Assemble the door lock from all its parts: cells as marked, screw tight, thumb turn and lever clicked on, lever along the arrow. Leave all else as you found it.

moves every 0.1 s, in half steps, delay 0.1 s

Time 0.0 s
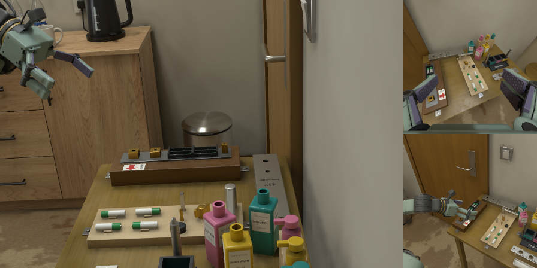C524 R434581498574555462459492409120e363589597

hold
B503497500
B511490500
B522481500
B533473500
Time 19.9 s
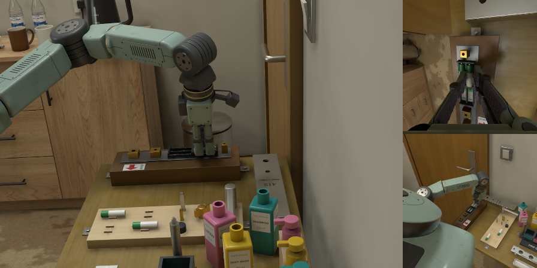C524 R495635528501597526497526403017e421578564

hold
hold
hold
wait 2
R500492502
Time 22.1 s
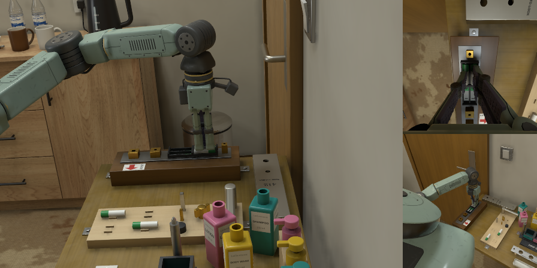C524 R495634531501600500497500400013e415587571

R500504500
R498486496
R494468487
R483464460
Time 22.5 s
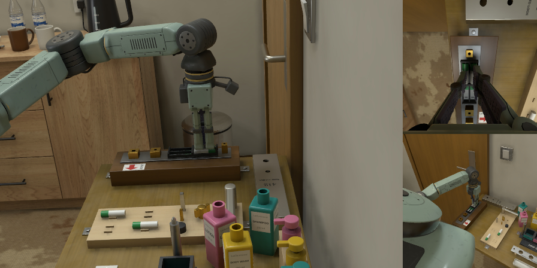C524 R495632531500600500497500400013e415586570

R469478431500500500505
R461492412
R457496401
R455500397
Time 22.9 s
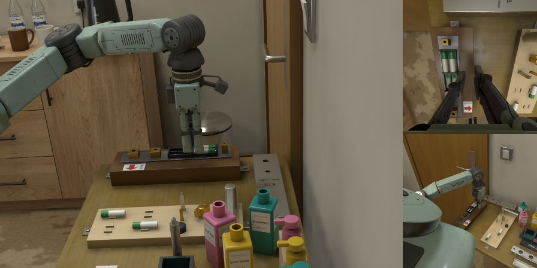C524 R488628516500600500496500400018e416582569

R455500397
R454500395e531490476
R455500397e537490471
R454500395
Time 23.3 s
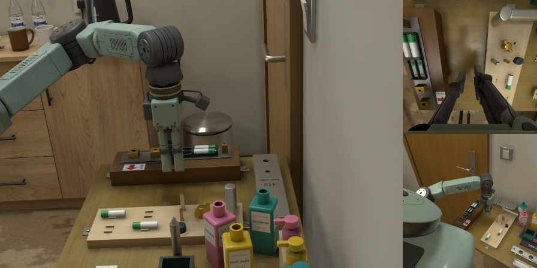C524 R478628494500600501496501400018e421579564

R455500397
R457506399
R460512408
R472520437
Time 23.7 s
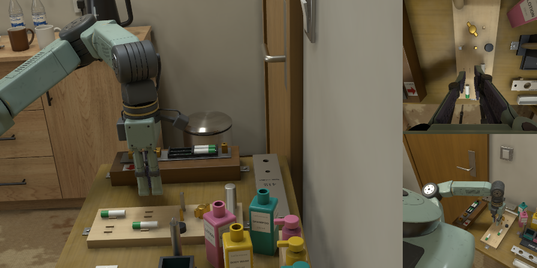C524 R469628473500600501496501400018e430575555

R483526464
R496524486
R499518496
R500508502
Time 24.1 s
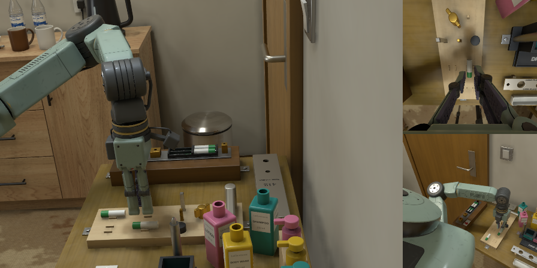C524 R465633465500600500496500400018e435574550

R500502502
hold
hold
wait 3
R500512500
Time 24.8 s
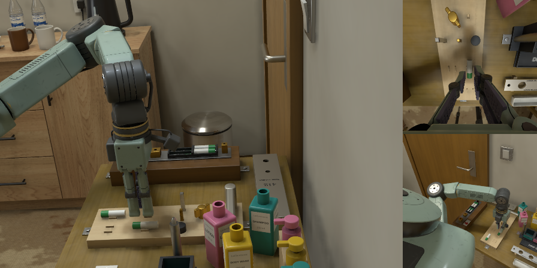C524 R465634466500600500496500400018e435575551

R500524502
R500534502
R500534500
R502526500
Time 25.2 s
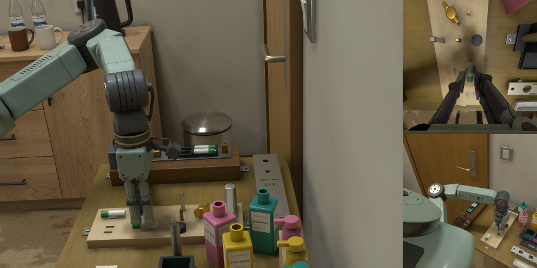C524 R465639466500600500497500400018e435577551

R500518500500500500490
R500510500
hold
hold
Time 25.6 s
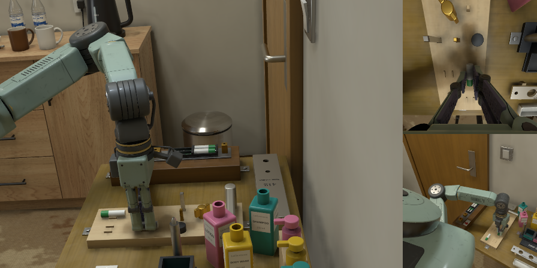C524 R466642466500600500497500400013e436579551

hold
hold
R500502500500500500504
hold
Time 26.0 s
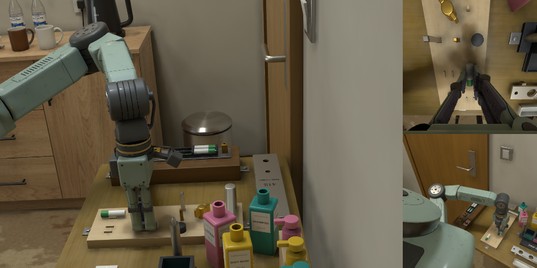C524 R466642466500600500497500400013e436579551

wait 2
R500490502
R500474502
R500454502500502500500
R501444506500508500500e492486501
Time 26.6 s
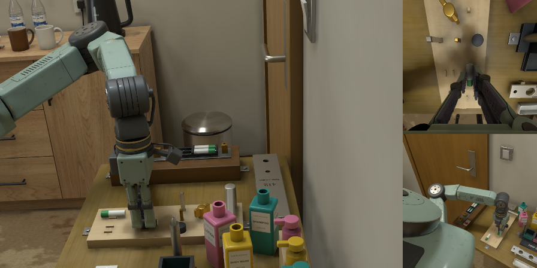C524 R466640466500600500496500400013e435578551

R505450522500528500500e489500509
R509466537500550500500e485516522
R513478555500574500500
R515488567502588500500
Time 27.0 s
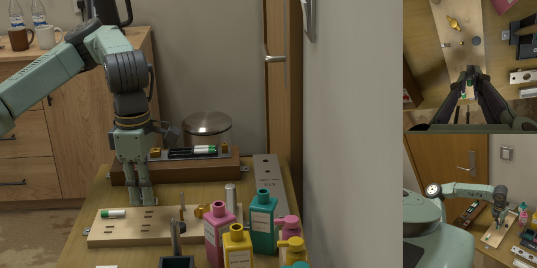C524 R467630470500600500477500403013e432577554

R516496575502596500500e467530541
R516500575500598500500e460516537
R516500575500600500500e452494534
R516500575502600500500e456502532
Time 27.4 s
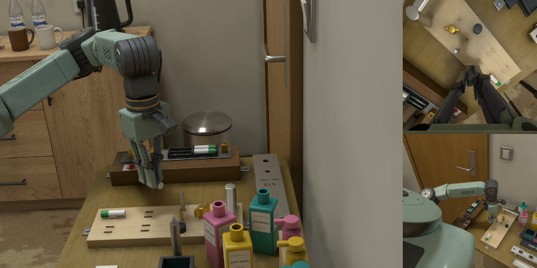C524 R470628485500600499421500439013e425583563

R516500577502602500500e455496528
R518500576500602500500e457498526
R516500575500600500500e458492521
R515500573502600500500e464498519
